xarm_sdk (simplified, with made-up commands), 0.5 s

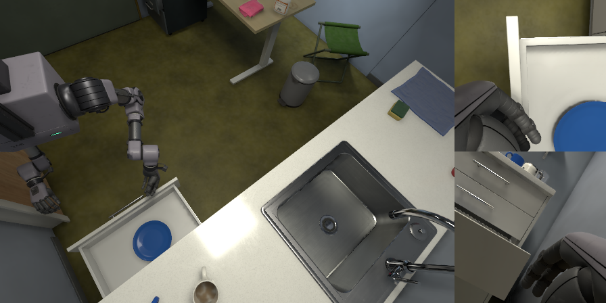R 144 -211 559, 60 19 -77, 78 7 62, 38, tips 15 20 124, 23 73 126, 5 73 126, -13 73 122, -34 74 110. L 304 245 672, 70 -61 -37, 27 -25 93, 19, tips 15 -30 125, 22 -64 126, 5 -64 125, -12 -64 122, -32 -65 109. Base. Camera 664 393 1791, -34 24 -91, 42 90 9
right.set_servo_cartesian([144.4, -210.8, 559.0, 141.2, -6.3, 99.9])
right.set_gripper_position(335)
right.move_thumb(15.0, 20.3, 124.5)
right.move_index(22.8, 73.1, 125.6)
right.move_middle(5.0, 73.1, 125.5)
right.move_ring(-13.1, 73.5, 121.6)
right.move_little(-33.7, 74.0, 109.6)
left.set_servo_cartesian([303.8, 245.0, 672.2, 111.7, -0.9, 48.8])
left.set_gripper_position(171)
left.move_thumb(15.1, -29.7, 124.5)
left.move_index(22.0, -64.2, 125.7)
left.move_middle(5.0, -64.0, 125.3)
left.move_ring(-12.3, -63.7, 122.0)
left.move_little(-31.8, -65.1, 109.3)
base.move(0.0, 0.0, 0.0)

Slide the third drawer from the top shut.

right.set_servo_cartesian([144.9, -211.2, 559.2, 141.1, -6.2, 99.9])
right.set_gripper_position(336)
right.move_thumb(15.4, 20.6, 123.9)
right.move_index(22.8, 73.5, 125.8)
right.move_middle(5.0, 73.3, 125.4)
right.move_ring(-13.3, 73.7, 121.6)
right.move_little(-33.3, 74.0, 109.6)
left.set_servo_cartesian([226.0, 223.9, 616.2, 104.5, 0.1, 60.7])
left.set_gripper_position(168)
left.move_thumb(15.2, -29.8, 124.5)
left.move_index(21.7, -64.5, 125.8)
left.move_middle(5.0, -64.0, 124.6)
left.move_ring(-12.4, -64.2, 121.4)
left.move_little(-31.7, -64.8, 109.3)
base.move(0.1, 0.3, 0.0)
